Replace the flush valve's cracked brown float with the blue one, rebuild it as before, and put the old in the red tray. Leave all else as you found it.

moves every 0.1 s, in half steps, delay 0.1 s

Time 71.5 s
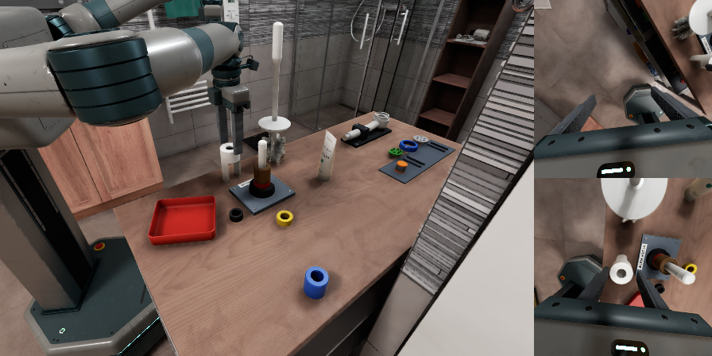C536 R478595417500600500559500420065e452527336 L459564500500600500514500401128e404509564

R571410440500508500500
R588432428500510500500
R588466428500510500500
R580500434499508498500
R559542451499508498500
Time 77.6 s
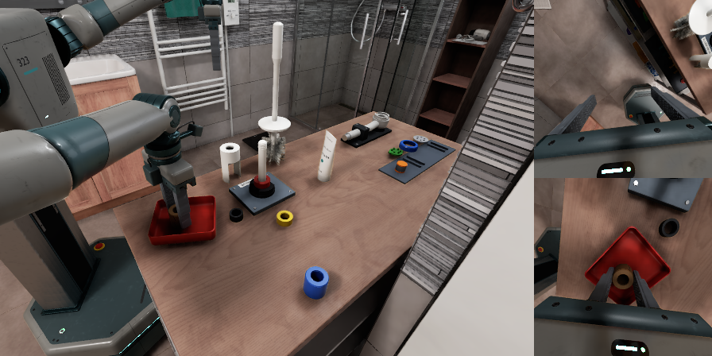C536 R451621369500600500571500430043e423541290 L459564500500600500514500401128e404510564

hold
hold
R496492502
R496472502
R498446501500502500512
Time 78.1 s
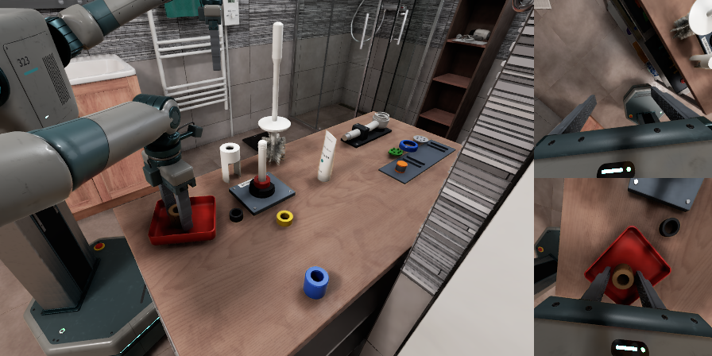C536 R451621369500600500571500430058e423541290 L459564500500600500514500401128e404510564

R505414497500510500500
R513396494500520500500
R535404481500530500500
R558428468500538500500e492468497
R582462453500544500500
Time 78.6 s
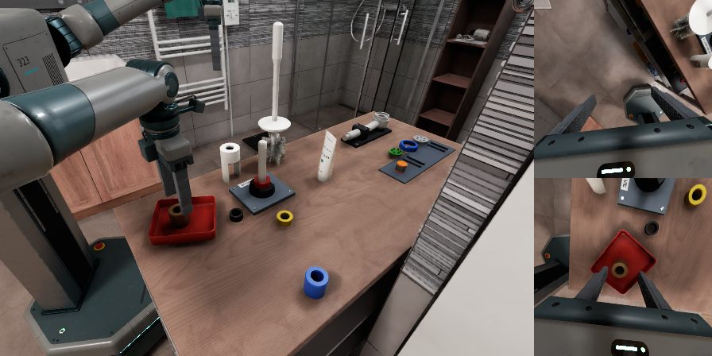C536 R454605368500600500563500422070e422535289 L459564500500600500514500401128e404510564

R597488443500548500500
R604504440500550500500
R608510438499552498500
R608512438499552498500
R610512438497552499500
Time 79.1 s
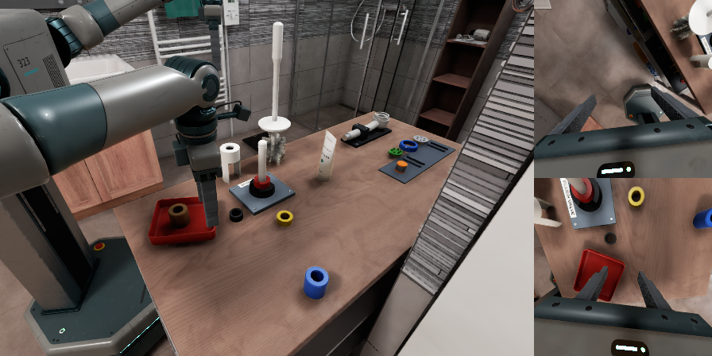C536 R474603356499600501533501406070e421534289 L459564500500600500514500401128e404510564

R611512439499550498500e530502526
R611512439499552498500
R610512438499552498500
R610512438496552497500
R610512438496550497500
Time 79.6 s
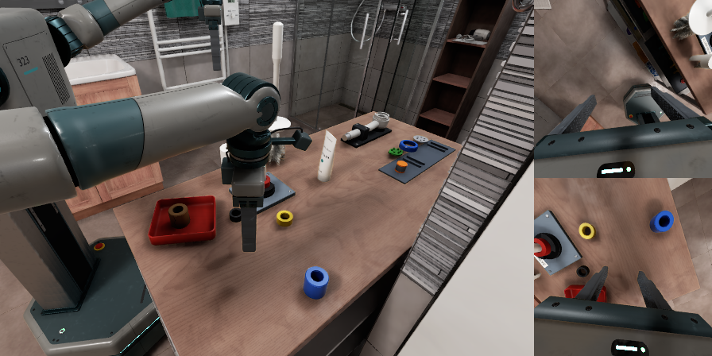C536 R497606344499600501498501400070e427535293 L459564500500600500514500401128e404510564

R611510439496550497500
R609512440499552498500
R607510441499550498500
R593510448498544496500
R575508458498536496500
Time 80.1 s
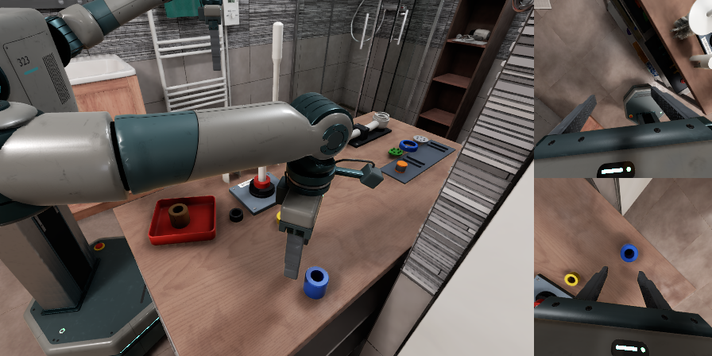C536 R519608331499600501463501407070e437537304 L459564500500600500514500401128e404510564

R545504474
R523500487
R505500497497504499500
R500498500
hold
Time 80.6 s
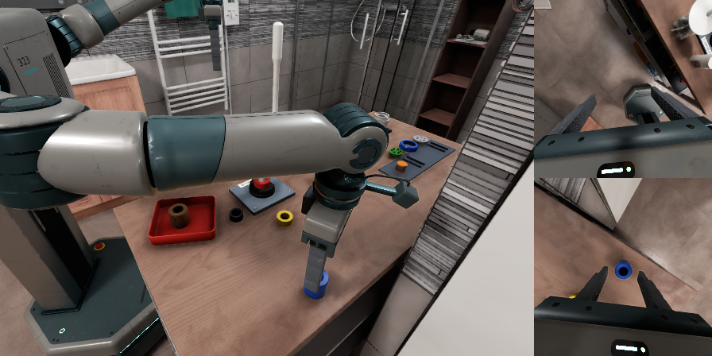C536 R527609327500600501451500413070e442539312 L459564500500600500514500401128e404510564

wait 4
R497496504
hold
hold
R494524501
R491552500
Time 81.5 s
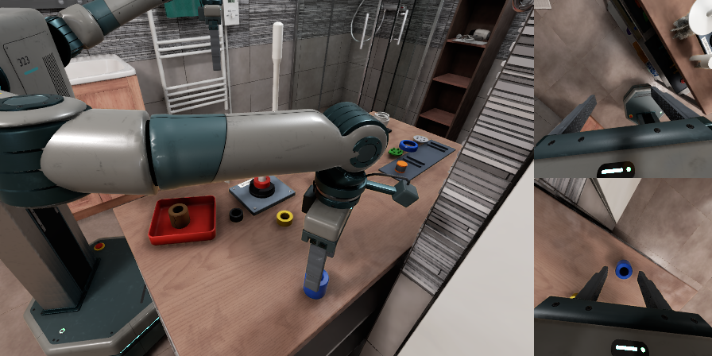C536 R527609327500600500451500413070e443539313 L459564500500600500514500401128e404510564

R491572500
R496570500
R496548500
R498524501
hold
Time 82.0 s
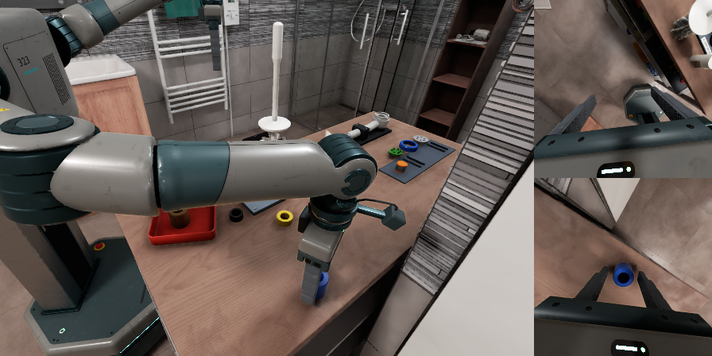C536 R526621327499600500451500413070e443544312 L459564500500600500514500401128e404510564

R496498502499500498469
hold
hold
R498498501
R498494501
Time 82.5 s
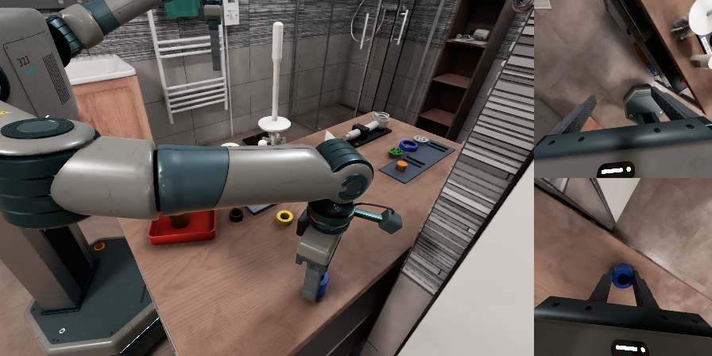C536 R526622327500600500451500413042e442545312 L459564500500600500514500401128e404510564

R499472503500496500500e507484510 Le505502496
R496442506500492500500
R492404515500484500500
R485378529500478500500
R476372553500472500500
R468378577501470502500
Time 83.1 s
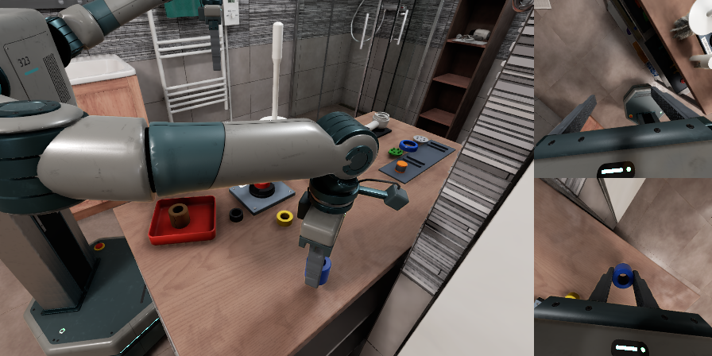C536 R526610329500600500458500409042e442538311 L459564500500600500514500401128e404510564

R459398601501468502500
R454418619501468502500
R449440632501468502500e507464523
R447454637500468500500
R444460641501468502500
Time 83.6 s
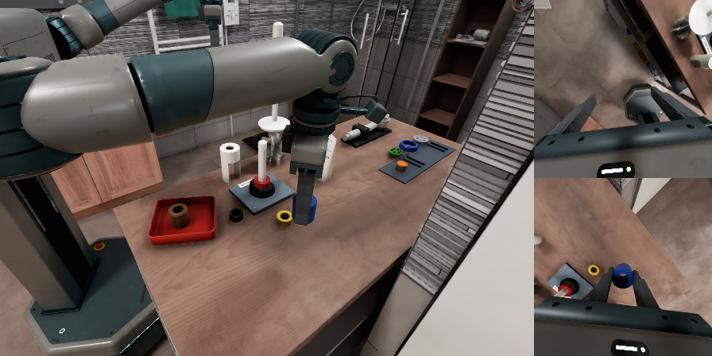C536 R519591348500600500478500402042e441529312 L459564500500600500514500401128e404510564

R444464641501468502500
R444464641501468502500
R445466643500468500500
R444464641500468500500
R446466636501468502500e529476571
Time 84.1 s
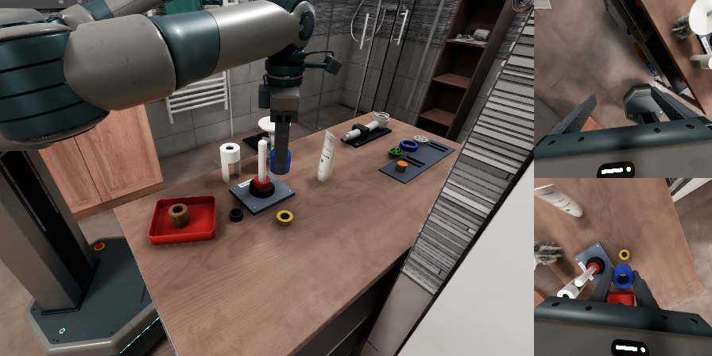C536 R508583377500600500501500400042e445523320 L459564500500600500514500401128e404510564

R454470614503472501500e523474562
R465478589503478501500e518480553
R476486553e511490532
Re509502520
hold
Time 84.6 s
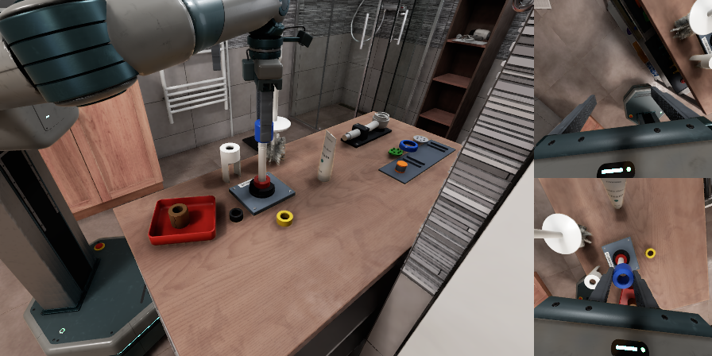C536 R500578399500600500519500402042e449519331 L459564500500600500514500401128e404510564

R497498499500500500500
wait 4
R499500498
hold
hold
hold
R496514497
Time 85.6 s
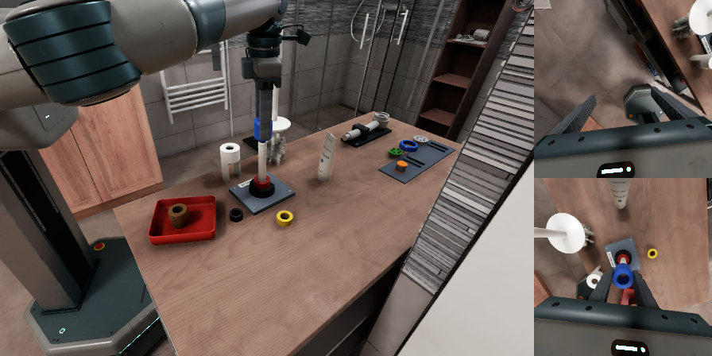C536 R500578399500600500519500402042e449519331 L459564500500600500514500401128e404510564

R496532495
R496552495
R496568497
R497586499
R497604499
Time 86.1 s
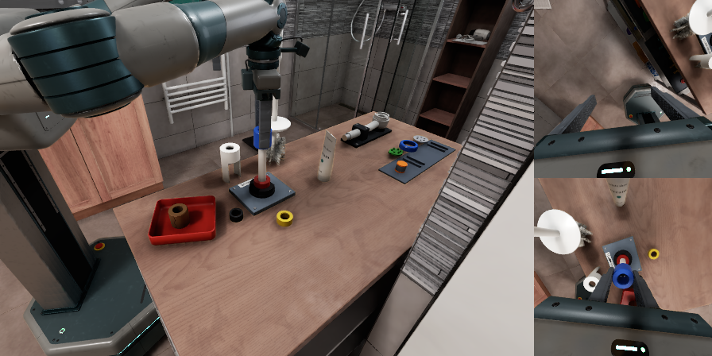C536 R499585399500600500519500402042e449523330 L459564500500600500514500401128e404510564

R497610499e507552497
R497606499e510554502
R497584499e508544503
R497560499e506536504
R497534499e504522505
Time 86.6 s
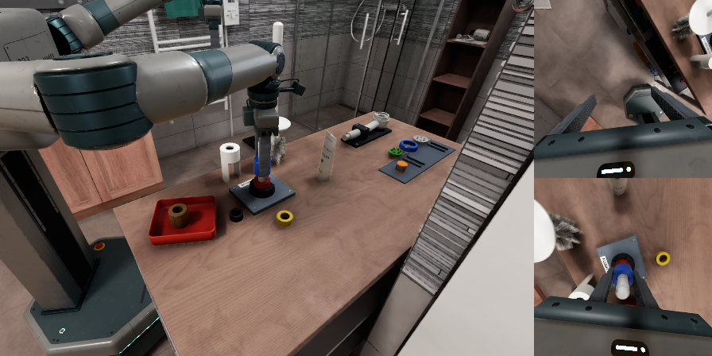C536 R499606399499600500519500402042e451533329 L459564500500600500514500401128e404509564

Re502508504
hold
hold
hold
R499504498500500500522
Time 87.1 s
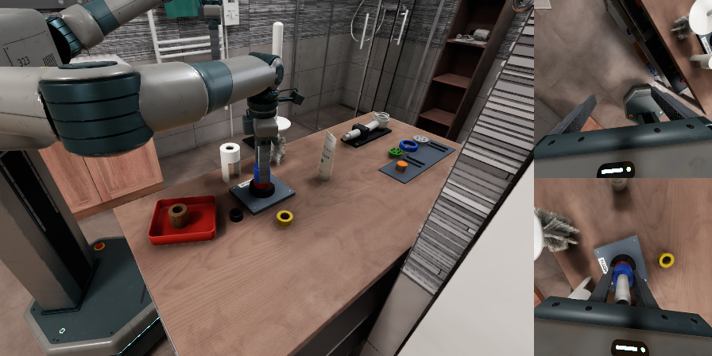C536 R499610399500600500519500402042e451534329 L459564500500600500514500401128e404510564

hold
hold
hold
R496492500
R496472500
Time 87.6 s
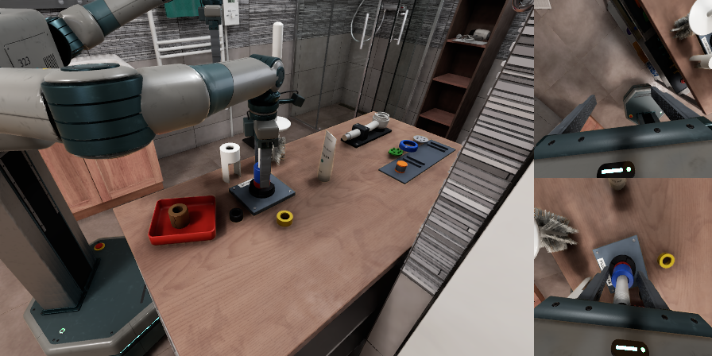C536 R500611399499600500519500402064e451535329 L459564500500600500514500401128e404510564

R498448501500498500517
R500412500500492500500
R498384501500486500500
R491370504500478500500
R481374511500474500500
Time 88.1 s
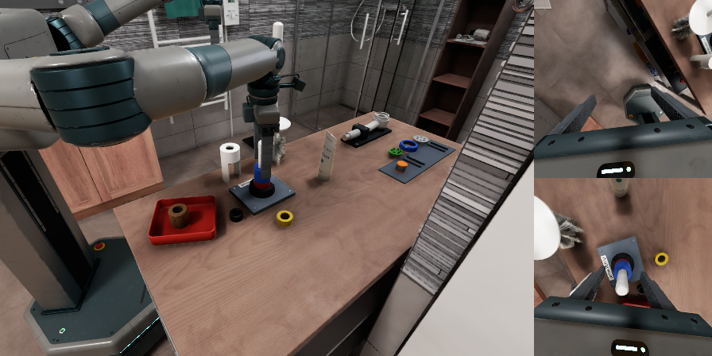C536 R500599399500600500522500403081e450530329 L459564500500600500514500401128e404510564

R464402526500472500500
R444434541500472500500
R422478561500470500500e504480522
R408510572500468500500
R406538573500466500500
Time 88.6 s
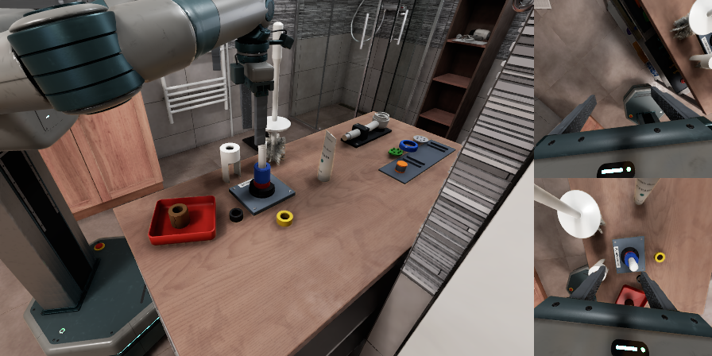C536 R492581405500600500540500408081e449521331 L459564500500600500514500401128e404510564

R417554563500468500500
R442562545501474502500
R464558526501480502500
R483542510501488502500
hold
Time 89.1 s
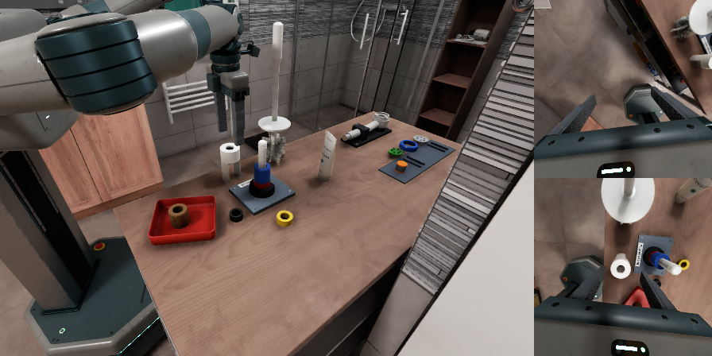C536 R478591417500600500558500419081e452524336 L459564500500600500514500401128e404510564

hold
hold
hold
R497524499
R498550501
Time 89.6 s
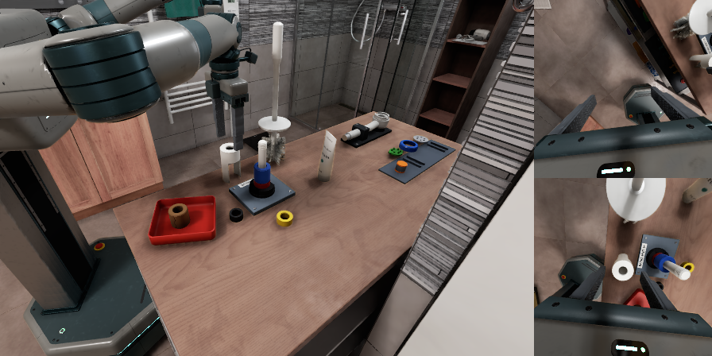C536 R477594417500600500560500420081e452526336 L459564500500600500514500401128e404510564

R497568499
R497566499e507532506
R497546499e505520506
R497524499e503514501
Re502506504
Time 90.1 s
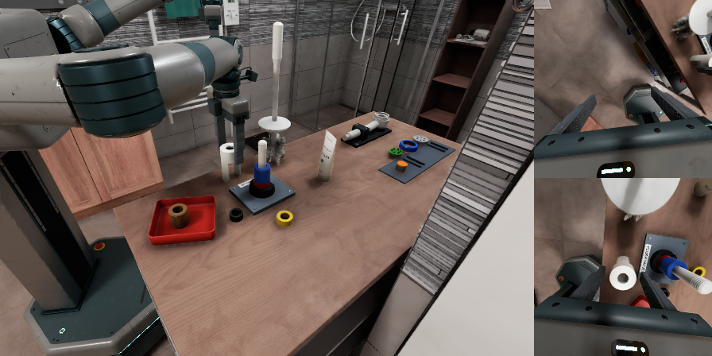C536 R477606417499600500560500420081e453532336 L459564500500600500514500401128e404510564

R497502499500500500469
hold
hold
hold
R497494499
R497474499500500500496
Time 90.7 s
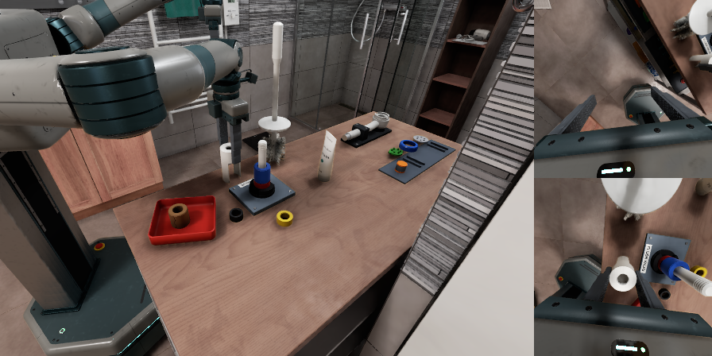C536 R477606417499600500560500420054e453532336 L459564500500600500514500401128e404510564

R500446500
R500410500500504500500
R501382497500508500500
R507364492500510500500
R518360483500510500500
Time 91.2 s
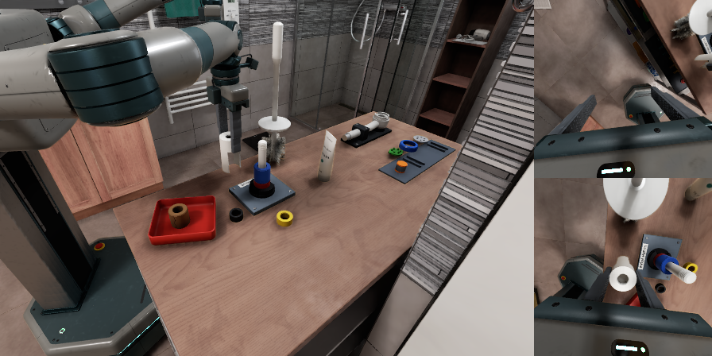C536 R477595417499600500559500419054e452526336 L459564500500600500514500401128e404510564

R538368467500510500500e483438497
R555382452499510498500e484448494
R574398437499510498500e487458495
R584414430499510498500e489470496
R582432431500508500500e495480503
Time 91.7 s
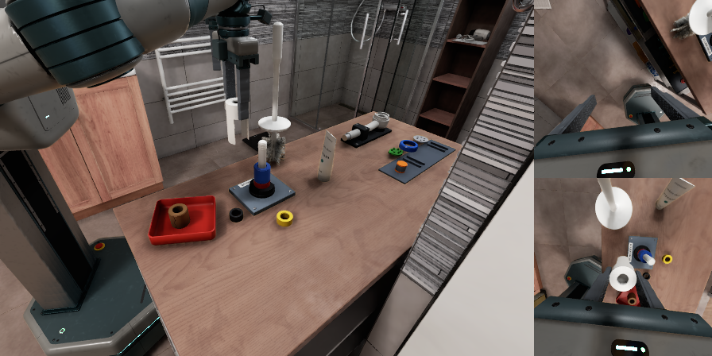C536 R485570411500600500553500415054e449514335 L459564500500600500514500401128e404510564

R571450440499506498500e495484504
R550478457499506498500
R531500472
R513510485
hold
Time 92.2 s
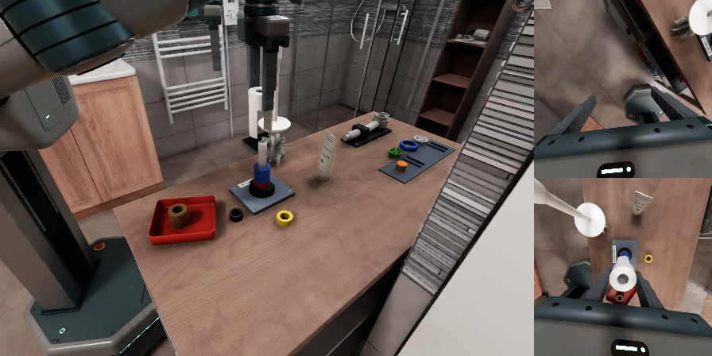C536 R499561400499600500549500413054e447511334 L459564500500600500514500401128e404510564

hold
hold
hold
R498520501
R498544501
R498576501
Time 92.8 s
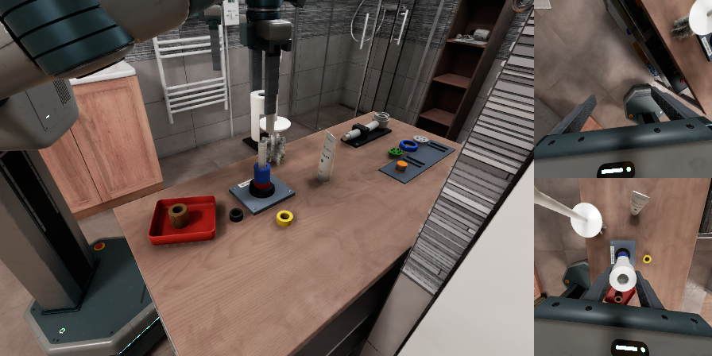C536 R500562399500600500549500413054e448512334 L459564500500600500514500401128e404510564

R498594501
R497598499
R497592499
R497580499
R497572499
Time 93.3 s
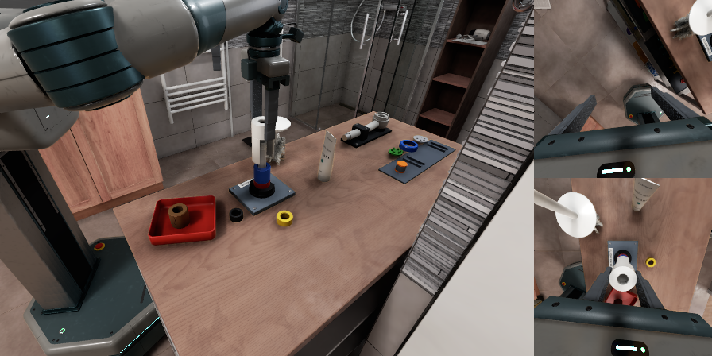C536 R500580399500600500548500413054e449521331 L459564500500600500514500401128e404510564

R497566499
R497562499e507532501
R498558501e505526502
R498552501
R497546499
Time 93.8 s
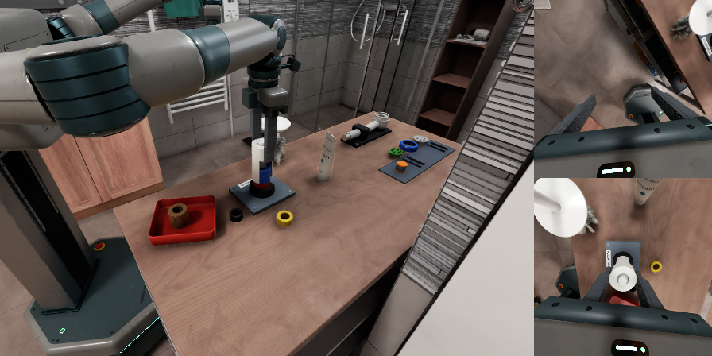C536 R500594399500600500549500413054e450528330 L459564500500600500514500401128e404510564

R497538499
R497524499
hold
hold
R497502499500500500521
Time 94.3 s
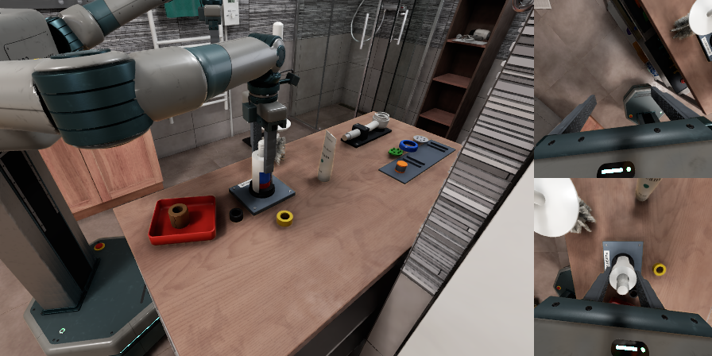C536 R500601399500600500549500413054e451531329 L459564500500600500514500401128e404510564

hold
hold
hold
R497494499
R497474499
